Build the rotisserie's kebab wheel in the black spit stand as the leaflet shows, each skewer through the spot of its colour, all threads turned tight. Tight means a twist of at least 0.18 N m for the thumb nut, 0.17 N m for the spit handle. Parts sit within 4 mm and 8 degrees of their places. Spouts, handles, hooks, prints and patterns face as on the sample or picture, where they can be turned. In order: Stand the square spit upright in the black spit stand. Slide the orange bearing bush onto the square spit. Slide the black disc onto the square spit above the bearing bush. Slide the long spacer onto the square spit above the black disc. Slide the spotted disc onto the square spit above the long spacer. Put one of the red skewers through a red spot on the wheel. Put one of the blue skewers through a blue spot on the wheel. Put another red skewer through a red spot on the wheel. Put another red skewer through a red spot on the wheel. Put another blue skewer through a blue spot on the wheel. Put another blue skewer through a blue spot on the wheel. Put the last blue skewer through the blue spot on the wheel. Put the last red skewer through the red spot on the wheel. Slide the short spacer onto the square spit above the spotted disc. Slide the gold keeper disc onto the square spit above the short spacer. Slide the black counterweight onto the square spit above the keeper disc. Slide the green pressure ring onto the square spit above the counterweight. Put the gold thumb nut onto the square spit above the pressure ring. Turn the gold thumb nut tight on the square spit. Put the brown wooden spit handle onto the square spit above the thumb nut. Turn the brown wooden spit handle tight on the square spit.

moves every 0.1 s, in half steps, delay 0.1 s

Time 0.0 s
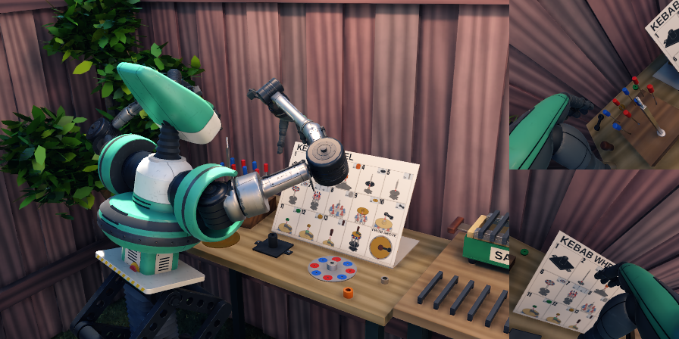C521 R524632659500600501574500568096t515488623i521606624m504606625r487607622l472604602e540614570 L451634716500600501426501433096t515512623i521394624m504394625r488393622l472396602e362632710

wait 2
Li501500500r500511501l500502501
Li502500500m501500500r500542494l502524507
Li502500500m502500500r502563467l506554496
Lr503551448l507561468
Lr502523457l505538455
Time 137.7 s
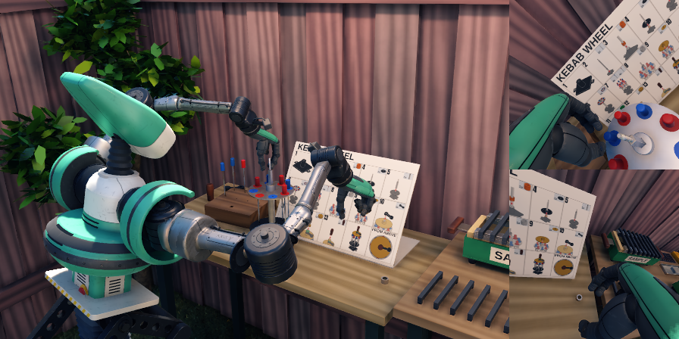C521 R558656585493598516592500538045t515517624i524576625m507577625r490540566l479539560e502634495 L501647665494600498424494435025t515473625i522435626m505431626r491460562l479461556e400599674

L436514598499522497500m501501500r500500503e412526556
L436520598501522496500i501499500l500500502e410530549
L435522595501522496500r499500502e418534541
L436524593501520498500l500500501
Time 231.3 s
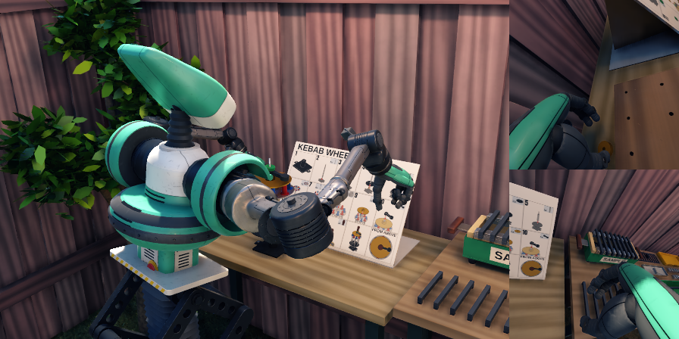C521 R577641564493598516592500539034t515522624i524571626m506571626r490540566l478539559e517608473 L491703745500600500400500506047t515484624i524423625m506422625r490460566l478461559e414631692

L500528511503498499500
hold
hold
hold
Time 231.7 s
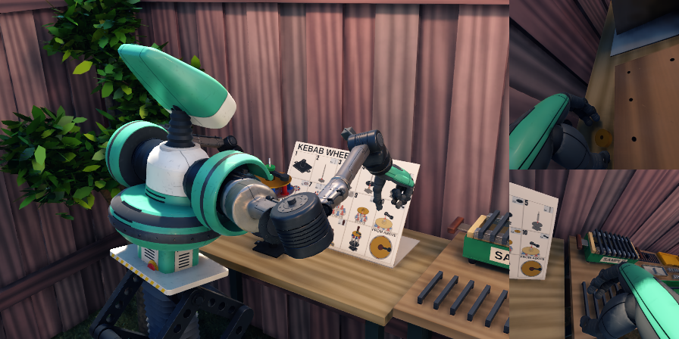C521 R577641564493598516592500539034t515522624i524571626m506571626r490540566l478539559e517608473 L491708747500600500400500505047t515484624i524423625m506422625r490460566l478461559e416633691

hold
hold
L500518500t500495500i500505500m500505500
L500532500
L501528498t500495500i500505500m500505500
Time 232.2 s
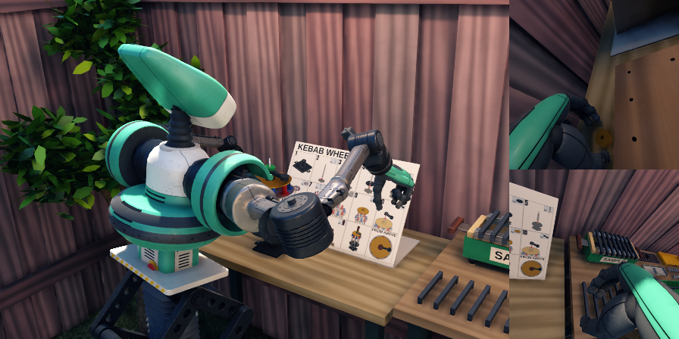C521 R577641564493598516592500539034t515522624i524571626m506571626r490540566l478539559e517608473 L491710747500600500400500505042t515482624i524425625m506424625r490460566l478461559e418635691

L502510501t500496500i500505500m500505500
Lt500496500i500505500m500505500
Lt500496500i500505500m500505500
Lt500496500i500505500m500505500
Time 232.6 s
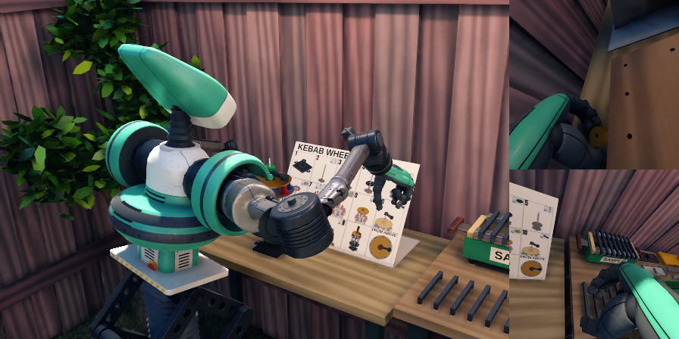C521 R577641564493598516592500539034t515522624i524571626m506571626r490540566l478539559e517608473 L492713747500600500400500505031t515477625i524431625m506431625r490460566l478461559e418636691

Lt500495500i500505500m500505500
Lt500495500i500505500m500505500
Lt500499500i500505500m500503500
Lt500495499i500502499m500502499r500500499
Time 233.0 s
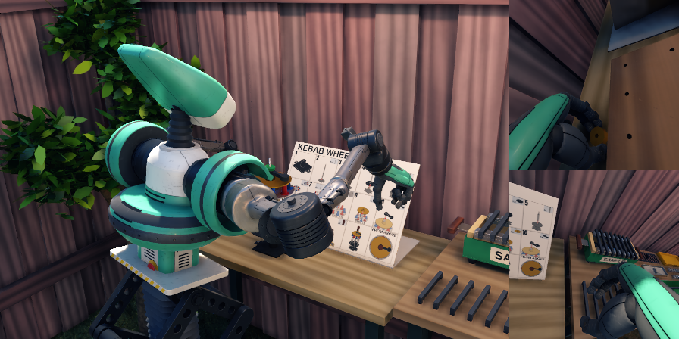C521 R577641564493598516592500539034t515522624i524571626m506571626r490540566l478539559e517608473 L492713747500600501400500505023t515474625i524436626m506435626r490460566l478461559e418636691

Lt501490497i499503498m500504498r500500497l501500498
Lt501485496i499504498m500505497
Lr500500497l501500497
Li499507499m499507498r500500497
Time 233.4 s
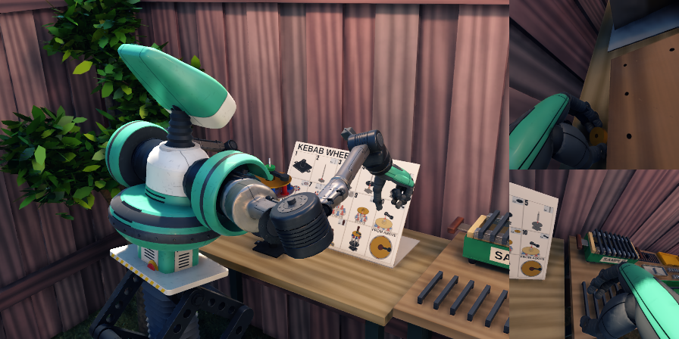C521 R577641564493598516592500539034t515522624i524571626m506571626r490540566l478539559e517608473 L492713747500600501400500505021t515472624i524436625m507435625r490460564l479461557e418636691

L501494498r500500497l500500498
L501474496500498500500i499507498r500500497l500500498
L501446492500496500500e468460511
L502420477500488500500r500500497l500499498e444438513
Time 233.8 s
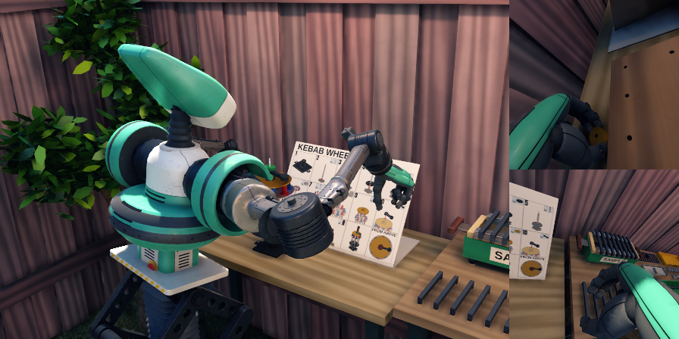C521 R577641564493598516592500539034t515522624i524571626m506571626r490540566l478539559e517608473 L492710747500600501400500504021t515472624i524437625m506436626r490460560l479460555e415633692

L504404461500480500500e429426507
L505396453500476500500
L506394451498476499500r499499498l500499498
L509396450498476499500
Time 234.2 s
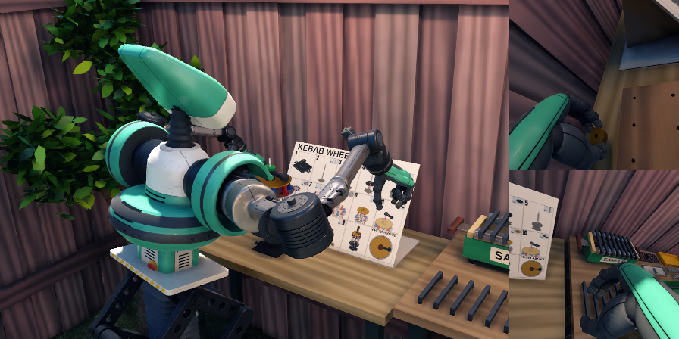C521 R577641564493598516592500539034t515522624i524571626m506571626r490540566l478539559e517608473 L492690739500600501400500490021t515472624i524437625m506436626r490460558l479459553e401618692

L509396450498476499500
L508398447499474502500r500498499l500499499e464454488
Re500504500 L507400443499474502500e472456489
L509404437498474499500e479460488
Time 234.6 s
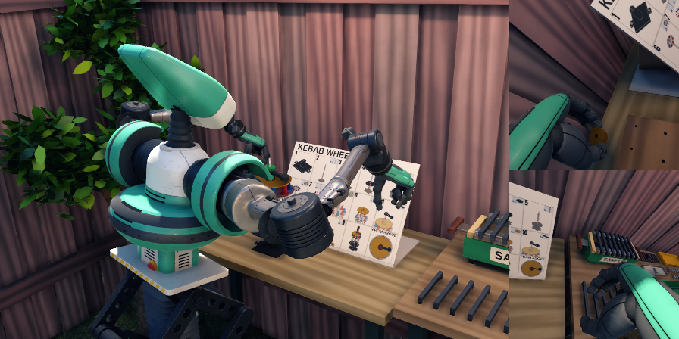C521 R577640564493598516592500539034t515522624i524571626m506571626r490540566l478539559e517607473 L494669728500600501404500473021t515472624i524437625m506436626r490458556l478458551e393609690

L510414429498474499500e485470490
L513416421498474499500
L512426413497472501500
L513438406499472502500
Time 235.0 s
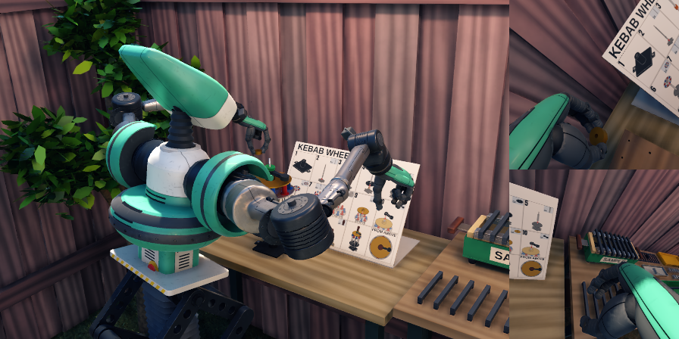C521 R577641564493598516592500539034t515522624i524571626m506571626r490540566l478539559e517608473 L496651713501600501410501455021t515472624i524437625m506436626r490458556l478458551e390603688

L515446401500474500500
L515456394498474499500
L514466392497474501500e535452492
L515470390499476502500e547444488
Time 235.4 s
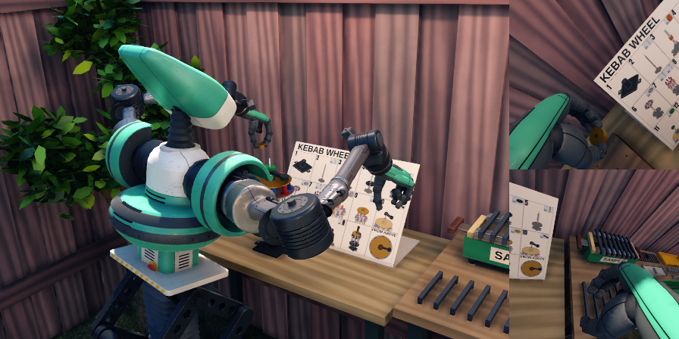C521 R577641564493598516592500539034t515522624i524571626m506571626r490540566l478539559e517608473 L499641692501600501421501439021t515472624i524437625m506436626r490458556l478458551e395595686

L515474388500476500500e553442484
L515476388498476499500e562442479
L517474389498476499500e568438473
L517474391497476501500e574438464
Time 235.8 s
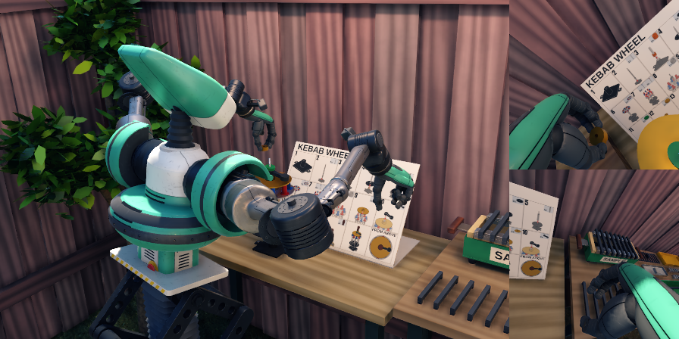C521 R577641564493598516592500539034t515522624i524571626m506571626r490540566l478539559e517608473 L502636669501600501433501426021t515472624i524437625m506436626r490458556l478458551e407583682

L513478394497478501500e573444460
L510490418498482499500
L508500447500488500500
L502506477
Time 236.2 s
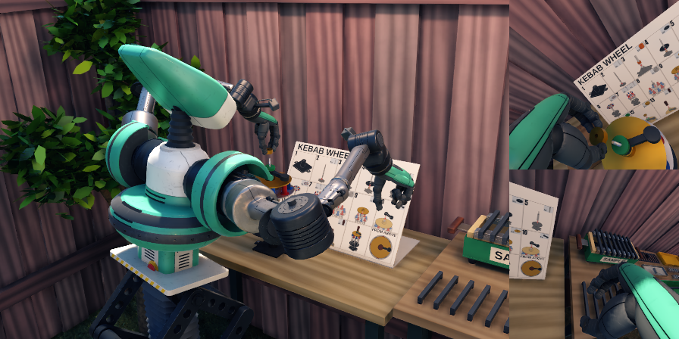C521 R577641564493598516592500539034t515522624i524571626m506571626r490540566l478539559e517608473 L504633650501600501444501417021t515472624i524437625m506436626r490458556l478458551e419574675

L500502494498498499500
hold
hold
hold
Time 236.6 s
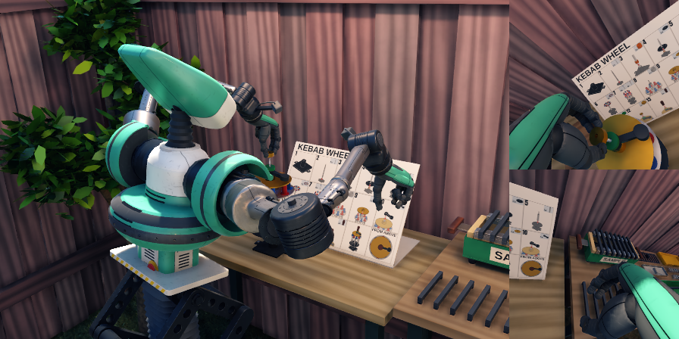C521 R577641564493598516592500539034t515522624i524571626m506571626r490540566l478539559e517608473 L504633648501600500446501416021t515472624i524437625m506436626r490458556l478458551e420574675

L503504499503500503500
L503508499505500504500
L503512499
L500514500502500501500
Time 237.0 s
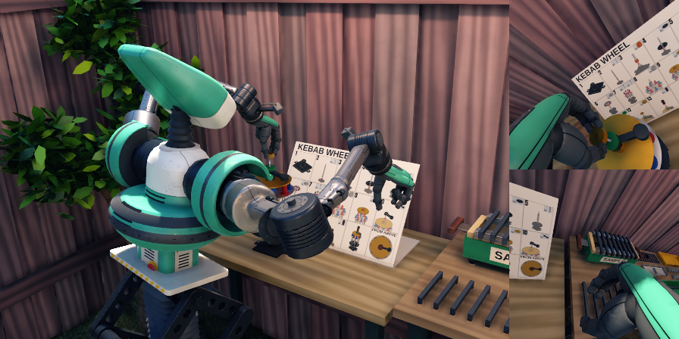C521 R577641564493598516592500539034t515522624i524571626m506571626r490540566l478539559e517608473 L505634648499600503446502416021t515472624i524437625m506436626r490458556l478458551e422573674

hold
hold
hold
hold
hold
